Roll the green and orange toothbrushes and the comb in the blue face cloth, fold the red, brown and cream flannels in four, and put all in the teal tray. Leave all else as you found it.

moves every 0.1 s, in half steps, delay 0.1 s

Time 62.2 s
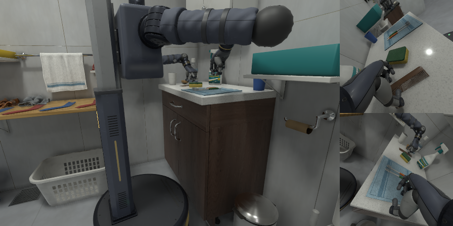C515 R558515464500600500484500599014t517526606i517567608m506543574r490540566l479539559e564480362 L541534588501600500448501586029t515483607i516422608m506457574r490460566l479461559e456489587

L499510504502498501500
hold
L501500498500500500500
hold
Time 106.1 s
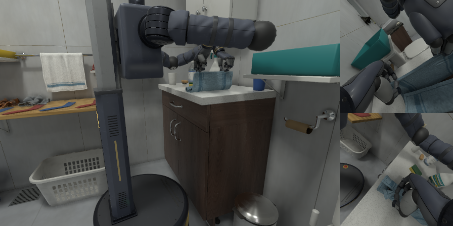C515 R541510488506599485463516592000t517540606i519554607m507545562r490543556l478542551e576478402 L581511502506599486463515592000t518461605i519445607m507455562r490457556l478459551e504494562

R488488538492500497500 L488490538492500497500t500493497
R486494539492500497500 L488496538492500497500
R486502539492500497500 L486502539492500497500
R485506541494500495500 L486508539492500497500
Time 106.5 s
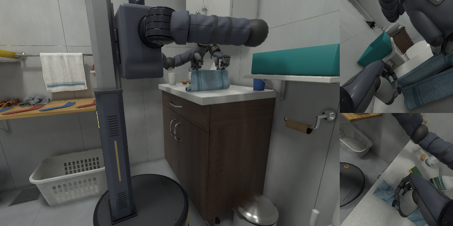C515 R539509496508597479463522590000t517540606i519554607m507545562r490543556l478542551e576474415 L578510510508598480464522590000t518461606i519445607m507455562r490457556l478459551e498496567

R485508541494500495500 L486510537492500497500i501507497
R486508537492500497500 L487508535492500497500
R489508532492500497500 L489506532494500498500
R494504523 L494504523496500499500
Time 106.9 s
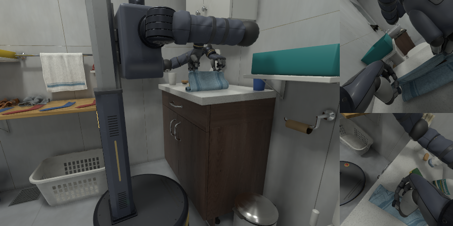C515 R536510504511596473464529589000t517540606i519554607m507545562r490543556l478542551e574473426 L575512518511596474464528589000t518461606i519445607m507455562r490457556l478459551e493499570

R496502512498500499500 L496504512
R498502503 L498502503
hold
hold
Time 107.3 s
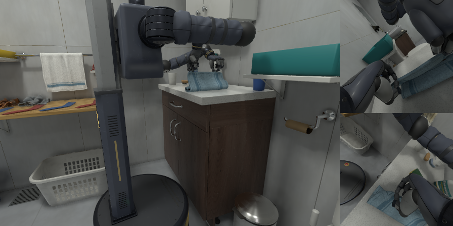C515 R535511506511596473464530589000t517540606i519554607m507545562r490543556l478542551e574472428 L575513519511596473464529589000t518461606i519445608m507455562r490457556l478459551e492499570

L500500500498500499500
hold
hold
hold
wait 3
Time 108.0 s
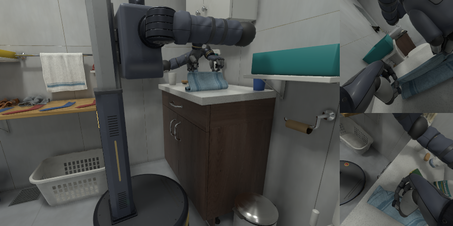C515 R535511506511596473464530589000t517540606i519554607m507545562r490543556l478542551e574472428 L575513520511596473464529589000t518461606i519445608m507455562r490457556l478459551e491500570

hold
R498502503 L499502502
R497504508498500499500 L498504506
R496508512496500499500 L496508512497500500500
R493512517494500498500 L493512517496500499500
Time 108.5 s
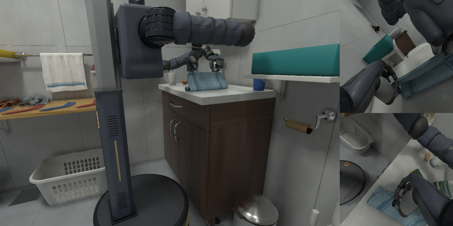C515 R535512507511595471465531588000t517540606i519554607m507545562r490543556l478542551e573472430 L574514521511595472464530588000t518461606i519445608m507455562r490457556l478459551e491500571

R490516520494500498500 L492516521494500498500
R492518524495500496500 L491516523494500498500
R490518525495500496500 L492518524494500498500
R490518525494500498500 L494518523495502496500
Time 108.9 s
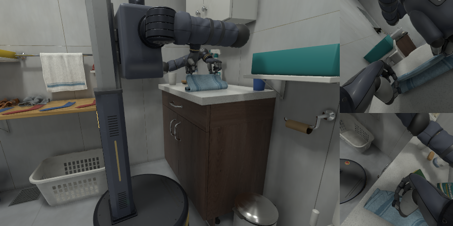C515 R533516512513593467465536587000t517540606i519554607m507545562r490543556l478542551e571473437 L573517526512594468465535587000t518461606i519445608m507455562r490457556l478459551e487503572

R491520523492500497500 L493520520495502496500
R492522521492500497500 L493522520494500498500
R493524517495500496500 L493524517
R494528515495500496500 L495526514496500499500
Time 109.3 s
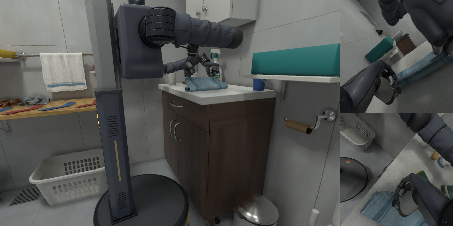C515 R531521517516591461466542584000t517540606i519554607m507545562r490543556l478542551e567474444 L571523530514592464466539586000t518461606i519445608m507455562r490457556l478459551e484506572

R495528514492500497500 L496526512497500498500
R493528513492500497500 L496528512497500498500e488508503
R495530511495500496500e489504519 L496528509t501492496
R496528509497500498500e492506511 L495528506497500500500
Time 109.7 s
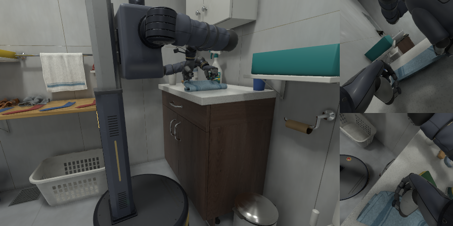C515 R530528520518588457467547582000t517540606i519554607m507545562r490543556l478542551e564476449 L570529532515591461466541585000t518461606i519445608m507455562r490457556l478459551e481508572

R498526506e494506508 L498524503
R498524503e496508505 L499520502
R500516500e498508503 L500516500
R500508500e500510497 L500510500
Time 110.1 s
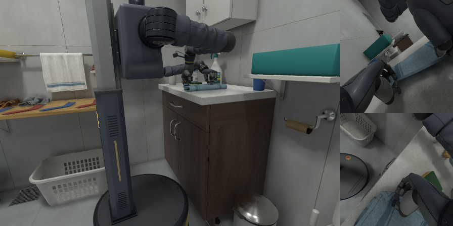C515 R530532520518588456467547582000t517540606i519554607m507545562r490543556l478542551e563477450 L570533533515591461466542584000t518461606i519445608m507455562r490457556l478459551e480510571

R500504500e499504502
hold
hold
hold
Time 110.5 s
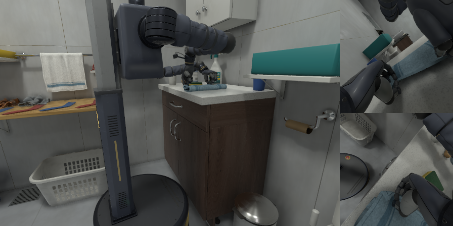C515 R530532520518588456467547582000t517540606i519554607m507545562r490543556l478542551e563478450 L570533533515591461466542584000t518461606i519445608m507455562r490457556l478459551e480510571

R500494497 L501496498
R500490497 L501490498
R501482496502500501500 L501482496498500499500
R503476492503500502500 L501476496
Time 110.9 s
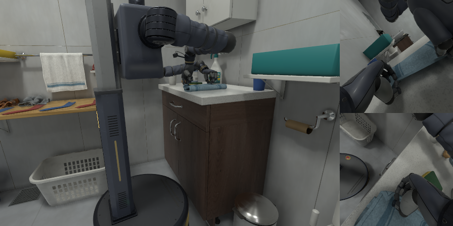C515 R530530520517589457467546582000t517540606i519554607m507545562r490543556l478542551e564477449 L570531532515591460466542584000t518461606i519445608m507455562r490457556l478459551e481509571

R504468491503500502500 L502472494
R503464490503500502500 L504468491501500498500
R504464488504500501500 L505466489
R503466485506500502500 L505466486
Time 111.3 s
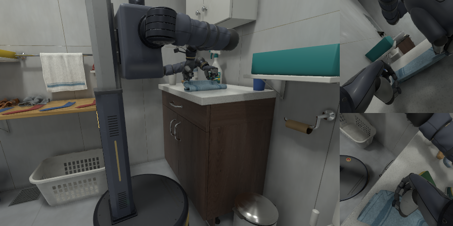C515 R531523518516590460466543584000t517541606i519554607m507545562r490543556l478542551e566474446 L571524531516591461467542584000t518461606i519445608m507455562r490457556l478459551e482507572

R504466484505500504500 L504468484
R507466480505500504500 L506468482
R508468479506500502500 L507468480
R506470477508500503500 L506470477
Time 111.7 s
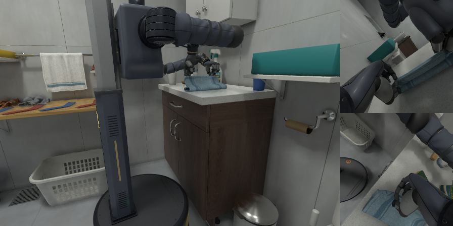C515 R532516514514592464466539586000t517541606i519554607m507545562r490543556l478542551e569472440 L572517527516591461467542584000t518461606i519445608m507455562r490457556l478459551e484505572

R508472476506500505500 L508474476
R510476473505500504500 L508476476
R509480474506500502500 L508478476
R506482477506500502500 L508482479
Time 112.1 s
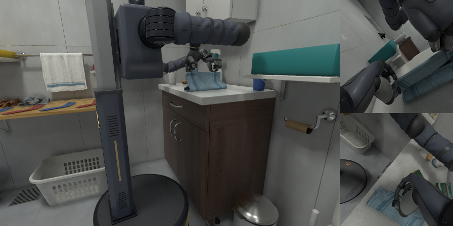C515 R534510509512594469465533587000t517541606i519554607m507545562r490543556l478542551e572471433 L574512522516591461467542584000t518461606i519445608m507455562r490457556l478459551e488504571

R504486484 L505488486
R503492490502500501500 L501492491
hold
hold
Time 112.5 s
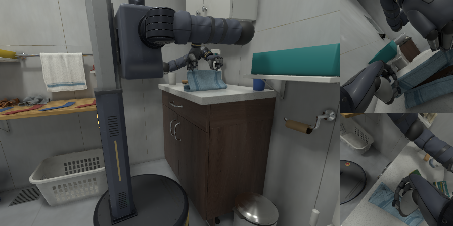C515 R534508506511595471464531588000t517541606i519554607m507545562r490543556l478542551e573471430 L575510519516591461467542584000t518461606i519445608m507455562r490457556l478459551e489503570

hold
hold
hold
hold
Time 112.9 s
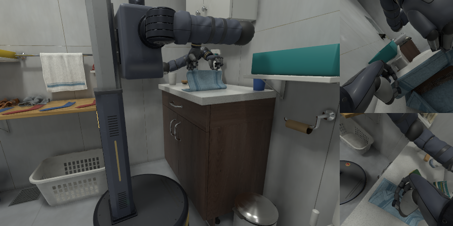C515 R534508506511595471464531588000t517541606i519554607m507545562r490543556l478542551e573471430 L575510519516591461467542584000t518461606i519445608m507455562r490457556l478459551e489503570

hold
hold
hold
hold
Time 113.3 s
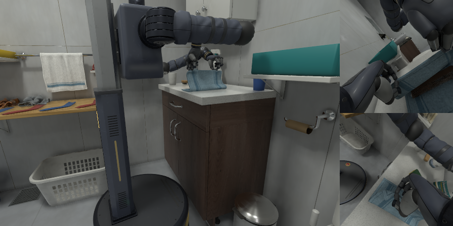C515 R534508506511595471464531588000t517541606i519554607m507545562r490543556l478542551e573471430 L575510520516591461467542584000t518461606i519445608m507455562r490457556l478459551e489503570

hold
hold
hold
hold
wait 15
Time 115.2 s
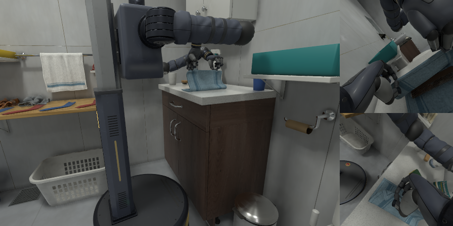C515 R534508506511595471464531588000t517541606i519554607m507545562r490543556l478542551e573471430 L575510520516591461467542584000t518461606i519445608m507455562r490457556l478459551e489503570

hold
hold
hold
hold
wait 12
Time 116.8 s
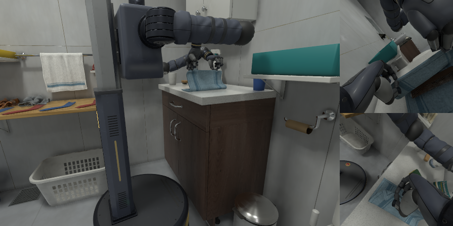C515 R534508506511595471464531588000t517541606i519554607m507545562r490543556l478542551e573471430 L575510520516591461467542584000t518461606i519445608m507455562r490457556l478459551e489503570

hold
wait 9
R502498494502500501500 L502498494
R504496488504500501500 L504498488503500502500
R508496479508500503500e510500463 L508496479508500503500
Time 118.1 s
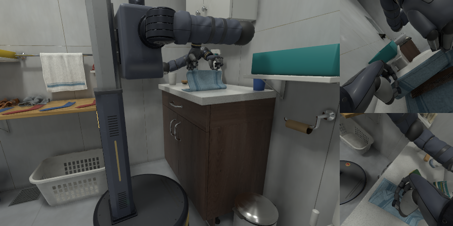C515 R535508506511595472464530588000t517541606i519554607m507545562r490543556l478542551e574471428 L575510519516591461467542584000t518461606i519445608m507455562r490457556l478459551e490503570

R511494468509500504500e512506449 L509492470512500504500
R515492459512500504500e512512439 L512490462514500505500
R516492454514500505500 L514492456515498506500
R517492456514502508500 L514492456515498506500
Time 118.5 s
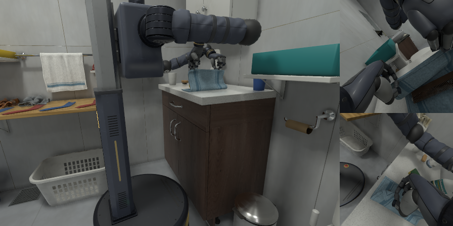C515 R538507497508598481463520591000t517541606i519554608m507545562r490543556l478542551e576474415 L578509511512595471465531588000t518461606i519445608m507455562r490457556l478459551e496499567

R516496454514502508500 L514494456515500506500e533472485
R516502454514500505500 L515502459514500505500
R514510456514500505500 L515508459512500504500
R516516457514500505500 L513512458511500505500
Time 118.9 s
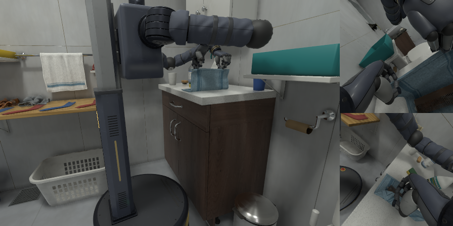C515 R541507488503600492463508593000t517541606i519554608m507545562r490543556l478542551e576479398 L581509502508598481463520591000t518461606i519445608m507455562r490457556l478459551e503494563

R516518457513500507500 L512516459511500505500
R513518458513500507500 L514518461510500503500
R512522459511500505500 L512518462510500503500
R514526463512500504500 L511522464509500504500
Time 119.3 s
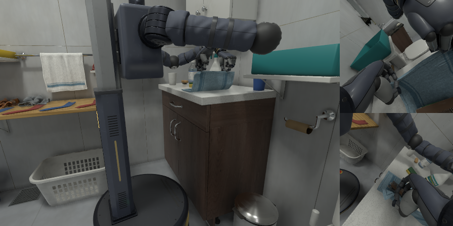C515 R544512479499600502463498593000t517541606i519554608m507545562r490543556l478542551e572485382 L584513494504599489463512592000t518461606i519445608m507455562r490457556l478459551e509492557

R513530465512500504500 L511526468509500504500
R512532467511500505500 L509530470510500503500
R511532468509500504500 L509530470509500501500
R511534468509500504500 L511532471508500503500
